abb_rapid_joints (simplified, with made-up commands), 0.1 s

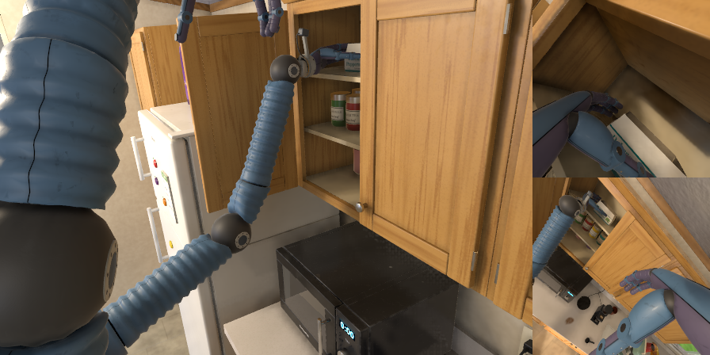R joints 165 1 -106 38 -54 111 -142, 437 44 1970, 0 0 -100, 100 0 0, 116, tips 15 -27 139, 23 111 142, 6 111 142, -11 111 137. L joints 101 13 -4 54 9 -61 83, 972 392 1885, 86 -51 1, -50 -86 -11, 116, tips 15 27 139, 23 -111 143, 6 -111 142, -10 -112 138. Torso joints 470. Camera 224 -522 1964, 39 85 -36, 89 -44 -9
T_ROB_R: MoveAbsJ [165.2,1.0,-106.2,37.5,-54.5,111.0,-142.2], v10, fine, tool0;
T_ROB_R: g_MoveTo 116.2;
T_ROB_R: Set_thumb [15.0,-27.0,138.7];
T_ROB_R: Set_index [23.0,110.7,142.2];
T_ROB_R: Set_middle [6.1,110.9,142.1];
T_ROB_R: Set_ring [-10.6,111.5,137.5];
T_ROB_L: MoveAbsJ [101.5,13.5,-4.5,53.7,8.8,-60.5,83.0], v10, fine, tool0;
T_ROB_L: g_MoveTo 116.2;
T_ROB_L: Set_thumb [15.2,26.7,138.8];
T_ROB_L: Set_index [23.4,-111.0,142.5];
T_ROB_L: Set_middle [6.0,-110.9,142.4];
T_ROB_L: Set_ring [-10.5,-111.5,137.7];
Set_torso [470.1];

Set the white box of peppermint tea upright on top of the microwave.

T_ROB_L: MoveAbsJ [102.7,14.2,-2.2,50.3,16.4,-59.6,76.8], v150, fine, tool0;
T_ROB_L: Set_thumb [15.2,27.2,139.6];
T_ROB_L: Set_index [23.4,-111.1,142.5];
T_ROB_L: Set_middle [6.0,-111.1,142.4];
T_ROB_L: Set_ring [-10.4,-111.7,137.7];
